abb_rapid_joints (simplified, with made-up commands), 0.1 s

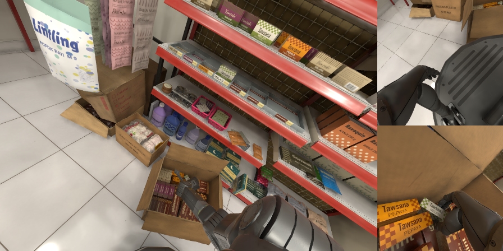R joints 18 16 8 49 -39 -51 123, 286 -543 140, 1 -17 -99, -18 -97 16, 28, tips 15 27 123, 23 70 125, 6 70 125, -10 41 65, -21 39 59. L joints -26 14 -14 121 10 -47 2, 170 131 304, -35 -13 -93, -91 28 31, 96, tips 15 12 123, 21 -106 124, 4 -106 125, -13 -107 122, -28 -104 102. Torso joints 27. Base. Head -48 29. Camera 285 -69 1050, 30 -65 -69, -66 -67 34
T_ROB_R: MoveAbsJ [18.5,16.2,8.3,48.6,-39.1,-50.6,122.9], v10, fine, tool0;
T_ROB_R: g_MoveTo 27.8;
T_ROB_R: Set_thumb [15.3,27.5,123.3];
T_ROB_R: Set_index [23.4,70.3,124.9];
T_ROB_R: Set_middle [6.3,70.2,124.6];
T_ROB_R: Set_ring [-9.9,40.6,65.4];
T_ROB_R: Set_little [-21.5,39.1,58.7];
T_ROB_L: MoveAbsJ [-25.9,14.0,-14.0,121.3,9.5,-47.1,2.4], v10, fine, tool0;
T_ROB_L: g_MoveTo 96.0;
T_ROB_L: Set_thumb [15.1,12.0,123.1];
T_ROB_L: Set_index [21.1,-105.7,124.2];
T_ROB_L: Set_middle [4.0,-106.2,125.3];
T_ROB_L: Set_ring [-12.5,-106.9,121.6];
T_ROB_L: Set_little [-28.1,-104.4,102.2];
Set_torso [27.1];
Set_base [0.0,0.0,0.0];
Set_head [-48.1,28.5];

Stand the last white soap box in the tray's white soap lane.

T_ROB_R: g_MoveTo 12.4;
T_ROB_R: Set_thumb [16.2,36.3,121.5];
T_ROB_R: Set_index [23.0,66.2,124.4];
T_ROB_R: Set_middle [6.2,66.0,123.3];
T_ROB_R: Set_ring [-9.9,40.4,63.0];
T_ROB_R: Set_little [-21.0,39.1,56.4];
Set_base [0.0,0.1,0.0];
